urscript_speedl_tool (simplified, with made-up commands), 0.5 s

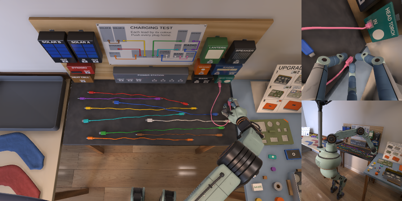R 440 1082 392, -8 59 81, 84 -39 36, 23, tips 0 -21 146, 16 9 146, -16 11 146. Base. Camera 1877, 1 94 35, 100 -1 0

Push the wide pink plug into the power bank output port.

speedl(in_tool([0.009, -0.001, -0.006, 0.02, 0.01, -0.02]), a=5)
rq_move(208)
set_thumb([0.000, 0.000, 0.000])
set_index([0.002, 0.001, 0.001])
set_middle([0.000, 0.000, 0.000])
set_base([0.000, 0.000, 0.000])
